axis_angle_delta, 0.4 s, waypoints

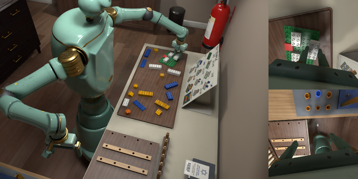R 158 -562 225, 0 0 -100, -99 -17 0, 110. L 517 512 58, 0 1 -100, 92 -39 0, 31. Base. Camera 546 -927 1091, -18 68 -72, 96 28 2

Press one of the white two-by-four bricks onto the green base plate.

right position: 0.1 0.0 0.0
left position: 0.1 1.3 -1.2; rotation: 0.14 0.01 0.99 3.5; gripper: 0.0
base: 0.0 0.0 0.0
